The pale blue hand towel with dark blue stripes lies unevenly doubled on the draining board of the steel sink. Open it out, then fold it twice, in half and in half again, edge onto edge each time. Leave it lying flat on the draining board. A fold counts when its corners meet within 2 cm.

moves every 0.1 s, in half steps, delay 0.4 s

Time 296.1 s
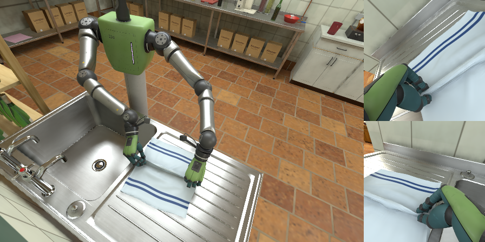C547 R474688357549583474469489406001t514537626i525550626m507557627r490540566l479539560e392639446 L528690336499600498541502591000t515465624i521451625m504450625r488453622l472451609e545638441

Rt502518494i497492497m498491495r500500497l500500497
Rt503524492i496490496m498489493l501500497
Rr500500497
R501512502r500500497l501501498
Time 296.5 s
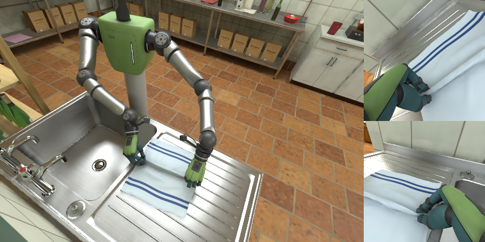C547 R474688357549583474469489406000t514536626i525549625m507554628r490540566l479539560e391639446 L528690336499600498541502591000t515465624i521451625m504450625r488453622l472451609e545638441

R502504503l501500498 L501504502
R502494503r500500497l500500498 L502492503
R502476503r500500497l500500498 L505474504t502480493
R503456505t503520493i497490496m499490496l500500498 L506456506
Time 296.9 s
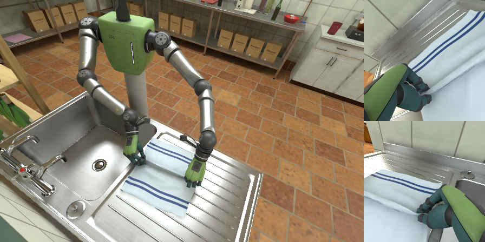C547 R475688358549583474469489406000t514538626i524550625m507554626r490540563l479539557e392639446 L528690336499600498541502591000t515465624i521451625m505450625r488453622l472451609e545638441

R504444507t502514495i498492497m499493497r500501497l500501498 L506444506
R504440507t502513496i499493497m499494497r500501498e486470487 L504440507
R503460505t502513496l500501499 L503460505
Ri498494498r499502499l500501499 L501488502
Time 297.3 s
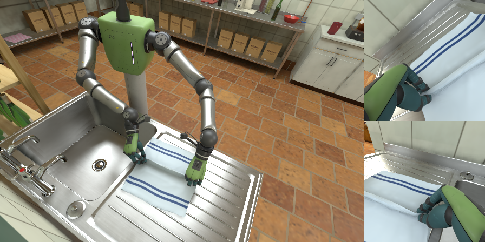C547 R475685358549583475469490406000t514538626i524550625m507553626r490540559l479540554e391639445 L529686337499600499541502591000t515465624i521451625m505450625r488453622l472451609e546637442

hold
R500500500
hold
hold
